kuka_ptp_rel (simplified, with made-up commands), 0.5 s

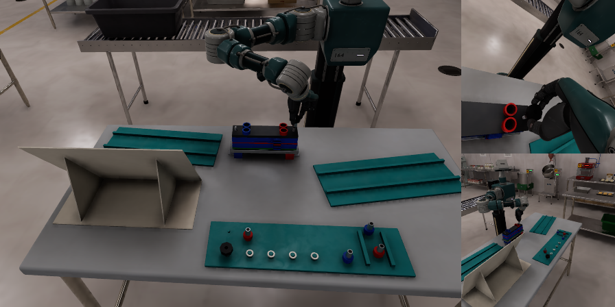R joints 92 58 -90 105 127 -101 -103, 396 -196 158, 1 0 -100, -89 46 -1, 25, tips 16 27 124, 25 67 126, 7 66 125, -10 43 56, -22 42 51. Torso joints 699. Base. Camera 1254 -326 751, -75 -8 -66, -7 100 -4

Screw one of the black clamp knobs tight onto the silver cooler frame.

PTP_REL {A1 -0.92, A2 0.14, A3 -0.01, A4 -0.52, A5 -0.38, A6 0.48, A7 -1.33}
GRIP(9.9)
